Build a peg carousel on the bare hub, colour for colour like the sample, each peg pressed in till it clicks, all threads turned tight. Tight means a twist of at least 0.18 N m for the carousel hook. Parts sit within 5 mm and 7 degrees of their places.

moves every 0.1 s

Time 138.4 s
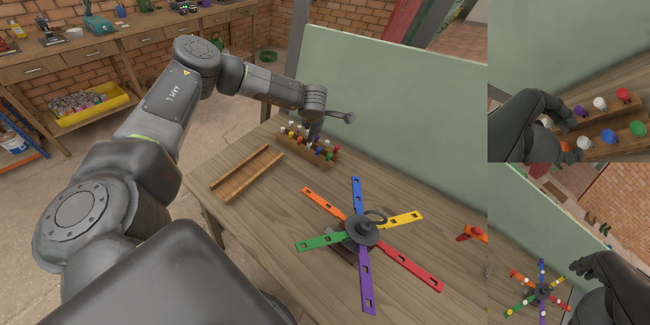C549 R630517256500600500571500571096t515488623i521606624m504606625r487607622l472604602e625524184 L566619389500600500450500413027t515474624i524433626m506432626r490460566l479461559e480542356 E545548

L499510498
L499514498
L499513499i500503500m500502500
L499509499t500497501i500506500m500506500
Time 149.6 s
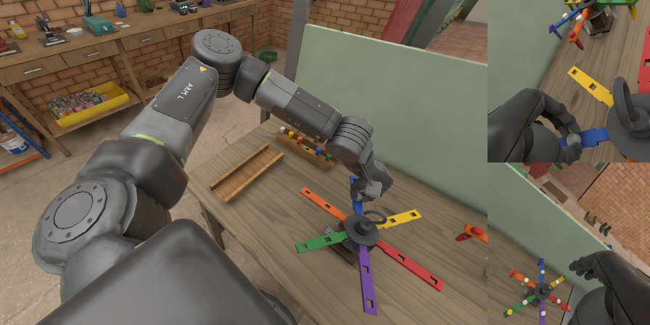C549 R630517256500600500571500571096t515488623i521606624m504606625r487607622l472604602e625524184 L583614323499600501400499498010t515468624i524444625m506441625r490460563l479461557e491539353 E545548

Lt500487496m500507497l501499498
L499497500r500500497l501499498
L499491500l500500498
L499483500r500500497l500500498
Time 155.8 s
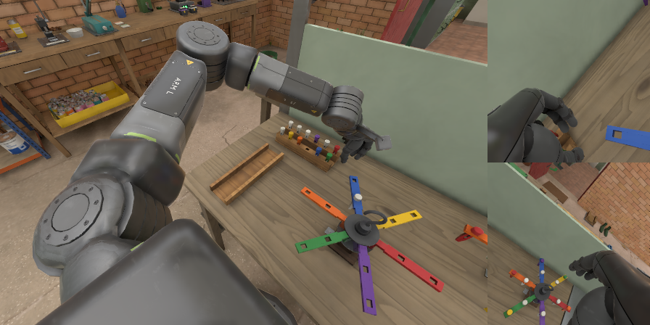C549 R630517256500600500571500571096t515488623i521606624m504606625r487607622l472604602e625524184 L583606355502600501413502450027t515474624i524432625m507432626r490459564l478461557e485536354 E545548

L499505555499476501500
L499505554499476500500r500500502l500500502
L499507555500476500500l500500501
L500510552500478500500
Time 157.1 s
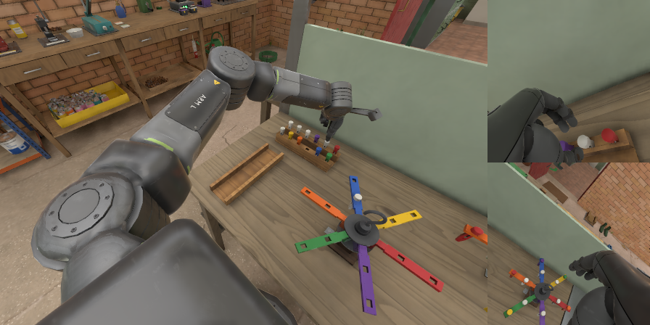C549 R630517256500600500571500571096t515488623i521606624m504606625r487607622l472604602e625524184 L583618391500600500451500413027t515474624i524432625m507432626r490459566l479461559e496546352 E545548

L500509499
L500513499
L499513499
L499511499t500495500i500505500m500506500
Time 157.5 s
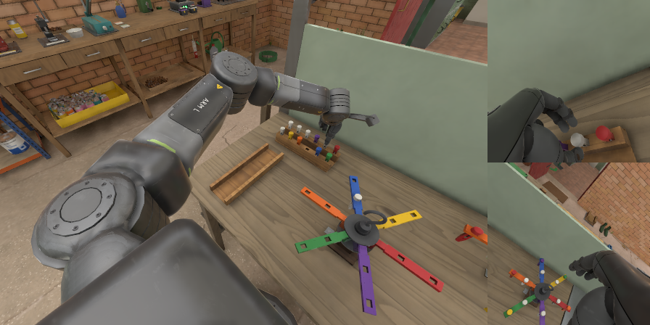C549 R630517256500600500571500571096t515488623i521606624m504606625r487607622l472604602e625524184 L583624391500600500451500413027t515474624i524432625m507432626r490459566l479461559e497549352 E545548

L499505499
L499501499t500495500i500505500m500506500
L499500500t500496500i500505500m500506500
Lt500496500i500505500m500506500
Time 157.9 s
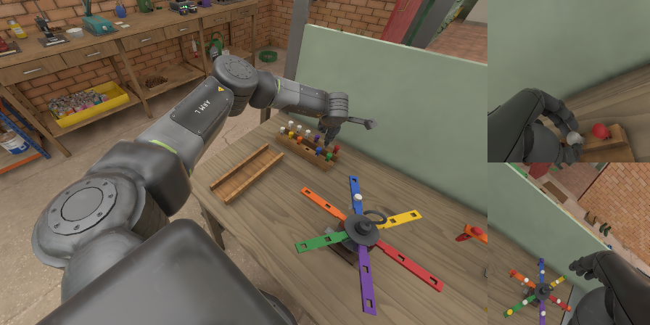C549 R630517256500600500571500571096t515488623i521606624m504606625r487607622l472604602e625524184 L583625391500600500451500413015t515469624i524439625m507439626r490459566l479461559e498550352 E545548

Lt500501500i500505500m500501499
Li500505500
Li500506500
L499495499t501495499i499501500m499503500
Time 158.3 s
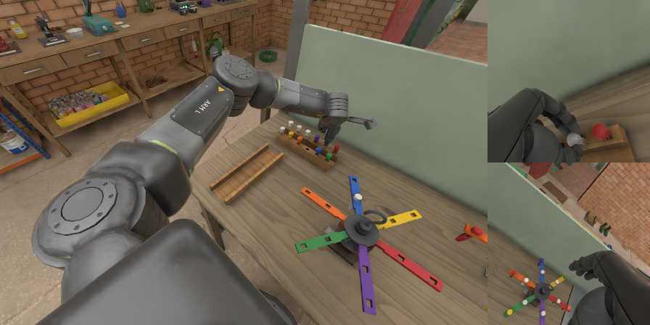C549 R630517256500600500571500571096t515488623i521606624m504606625r487607622l472604602e625524184 L583625391500600500451500413014t515470625i524444626m507440625r490459566l479461559e498550352 E545548

L499486499t501489498i499502499m499505499r500500498l500500499
L499474500m500504499r500500497l501500497
L498464500t501490497i499504498m500504498
L497460494i499505498m500505498r500500497l501499497
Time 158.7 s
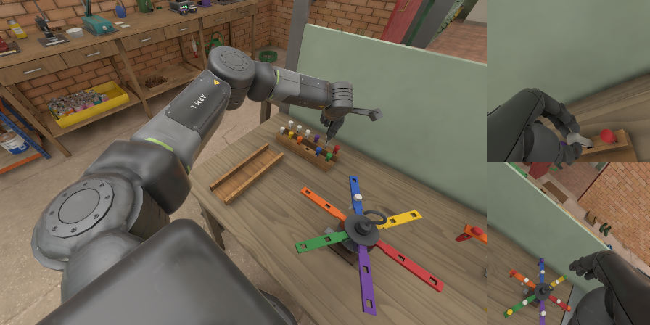C549 R630517256500600500571500571096t515488623i521606624m504606625r487607622l472604602e625524184 L583616391500600500451500413011t515468625i524443626m506441626r490459564l479461557e496545352 E545548

L494462484r500500497
L490468472l500500498e485475501
L487477461r500500497l500500498
L485483453t500489497i499505498m500506497l500500498
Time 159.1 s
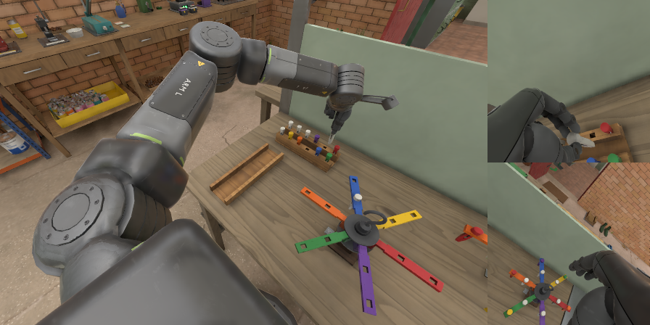C549 R630517256500600500571500571096t515488623i521606624m504606625r487607622l472604602e625524184 L580602379500600500451500413011t515468624i524443626m506441626r490460560l479460554e490535353 E545548

L484486451t500488497i498506498m500507497r500500497l500499498
L484488451l500499498
L484489450t501487496i499506498r499499498
L484490450m499507497l500499499
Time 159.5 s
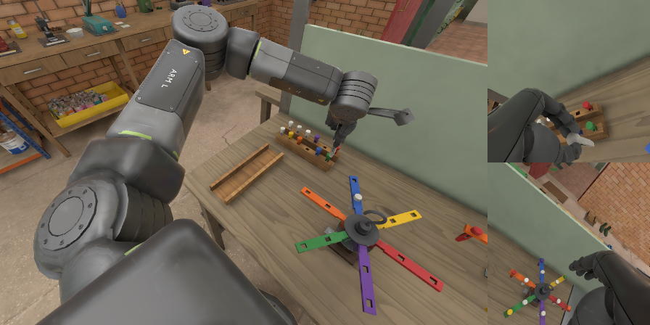C549 R630517256500600500571500571096t515488623i521606624m504606625r487607622l472604602e625524184 L573597358500600500451501413011t515468624i523443626m507441625r490459557l479459552e485530353 E545548

L484490450
L484491450r500499499
L484491450e507485494
L484493450
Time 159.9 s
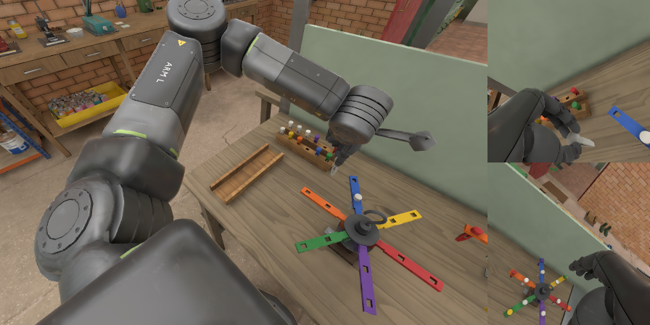C549 R630517256500600500571500571096t515488623i521606624m504606625r487607622l472604602e625524184 L567593337500600500451500413010t515467624i524443626m506441625r490458556l478458551e486524351 E545548

L484495451
L486500459
L490507471
L494513483t501490497i498505498r500499499
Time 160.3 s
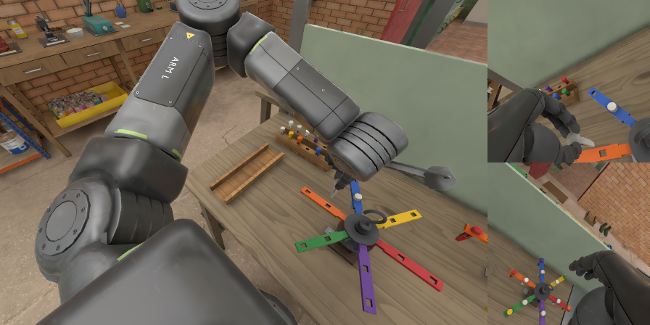C549 R630517256500600500571500571096t515488623i521606624m504606625r487607622l472604602e625524185 L561593320500600500451500413010t515467624i524443626m506441625r490458556l478458551e493522349 E545548

L497516493t501492498i499504498m500506497
L498513498
Lm500505498
L499500500
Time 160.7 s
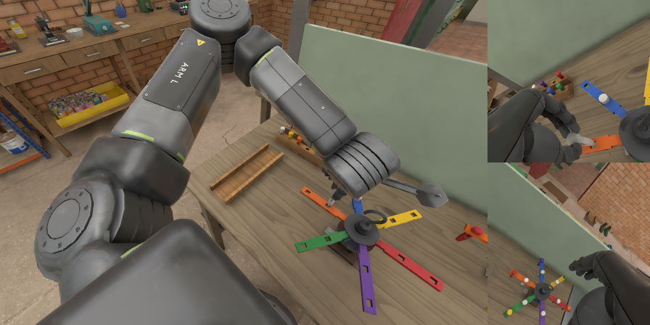C549 R630517256500600500571500571096t515488623i521606624m504606625r487607622l472604602e625524184 L561599318500600500451500413011t515468624i524444625m506441625r490457556l478458551e495524349 E545548

hold
hold
Lt501487496i499505498m500507497
Lt501486496i498506498
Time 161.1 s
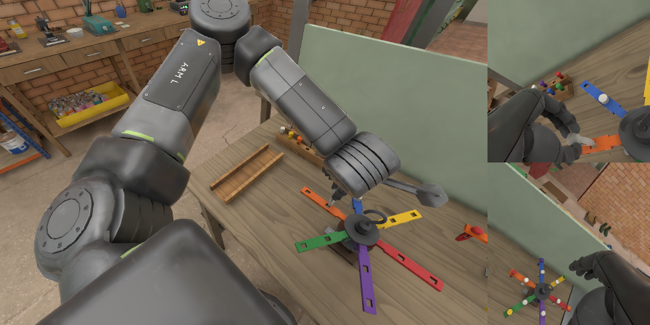C549 R630517256500600500571500571096t515488623i521606624m504606625r487607622l472604602e625524184 L561599318500600500451500413010t515468624i524444625m507441625r490457556l478458551e495525349 E545548

Lm499508497
hold
hold
L500499501500502503500
